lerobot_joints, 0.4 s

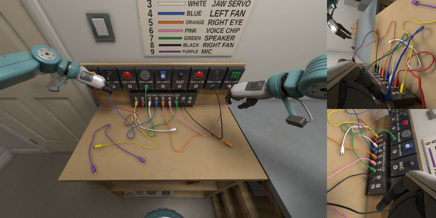R joints 99 75 -78 129 73 -60 -4, 491 -272 196, 34 -24 -91, 57 82 0, 11, tips 16 28 124, 15 66 125, 6 43 74. L joints 107 53 -100 76 137 -56 -112, 623 259 166, 55 -17 -82, 29 96 0, 0, tips 21 -43 122, 15 -62 127, 5 -36 72. Torso joints 238. Base. Head 0 46. Camera 177 0 493, 70 0 -72, 0 -100 0
{"right_j1.pos": 98.7, "right_j2.pos": 75.1, "right_j3.pos": -78.1, "right_j4.pos": 129.2, "right_j5.pos": 73.4, "right_j6.pos": -60.3, "right_j7.pos": -4.5, "right_grip.pos": 11, "right_thumb_x.pos": 15.5, "right_thumb_y.pos": 28.5, "right_thumb_z.pos": 124.4, "right_index_x.pos": 14.9, "right_index_y.pos": 65.7, "right_index_z.pos": 125.2, "right_middle_x.pos": 6.3, "right_middle_y.pos": 43.4, "right_middle_z.pos": 74.0, "left_j1.pos": 107.0, "left_j2.pos": 53.3, "left_j3.pos": -100.4, "left_j4.pos": 75.9, "left_j5.pos": 137.1, "left_j6.pos": -55.9, "left_j7.pos": -111.8, "left_grip.pos": 0, "left_thumb_x.pos": 20.8, "left_thumb_y.pos": -43.1, "left_thumb_z.pos": 121.9, "left_index_x.pos": 15.0, "left_index_y.pos": -62.0, "left_index_z.pos": 127.2, "left_middle_x.pos": 5.3, "left_middle_y.pos": -35.6, "left_middle_z.pos": 71.9, "t1.pos": 238.3, "forward.pos": 0.0, "left.pos": 0.0, "turn_left.pos": 0.0, "pan.pos": 0.0, "tilt.pos": 45.9}

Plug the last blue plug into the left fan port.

{"right_j1.pos": 98.7, "right_j2.pos": 75.1, "right_j3.pos": -78.1, "right_j4.pos": 129.3, "right_j5.pos": 73.4, "right_j6.pos": -60.3, "right_j7.pos": -4.5, "right_grip.pos": 11, "right_thumb_x.pos": 15.7, "right_thumb_y.pos": 28.3, "right_thumb_z.pos": 124.4, "right_index_x.pos": 14.8, "right_index_y.pos": 65.5, "right_index_z.pos": 125.2, "right_middle_x.pos": 6.2, "right_middle_y.pos": 43.6, "right_middle_z.pos": 74.1, "left_j1.pos": 105.1, "left_j2.pos": 49.2, "left_j3.pos": -97.9, "left_j4.pos": 67.2, "left_j5.pos": 139.5, "left_j6.pos": -62.8, "left_j7.pos": -118.6, "left_grip.pos": 0, "left_thumb_x.pos": 18.5, "left_thumb_y.pos": -62.2, "left_thumb_z.pos": 112.2, "left_index_x.pos": 18.8, "left_index_y.pos": -38.3, "left_index_z.pos": 118.6, "left_middle_x.pos": 5.2, "left_middle_y.pos": -35.5, "left_middle_z.pos": 71.9, "t1.pos": 238.3, "forward.pos": 0.0, "left.pos": 0.0, "turn_left.pos": 0.0, "pan.pos": 0.1, "tilt.pos": 45.9}
